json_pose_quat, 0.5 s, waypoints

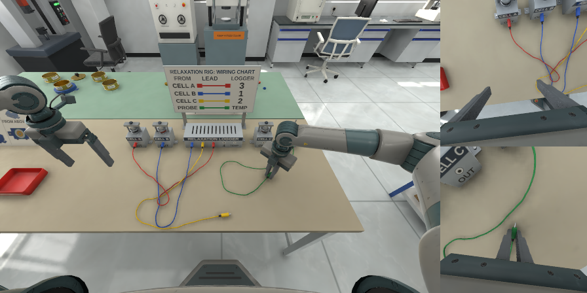R 529 -225 839, -1 0 -100, -71 -71 0, 13. L 464 449 1027, 0 0 -100, 0 -100 0, 128. Base. Head 0 49. Camera 133 1 1488, 66 0 -75, 0 -100 0
{"right": {"position": [0.529, -0.225, 0.839], "rotation": [0.000, -0.924, 0.382, 0.004], "gripper": 0.013}, "left": {"position": [0.464, 0.449, 1.027], "rotation": [0.001, 1.000, 0.001, -0.001], "gripper": 0.128}, "base": [0.000, 0.000, 0.000], "head": [0.000, 0.850]}

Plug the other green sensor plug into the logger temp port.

{"right": {"position": [0.564, -0.175, 0.900], "rotation": [0.000, -0.966, 0.258, 0.003], "gripper": 0.000}, "left": {"position": [0.463, 0.449, 1.027], "rotation": [0.000, 1.000, 0.001, -0.001]}}
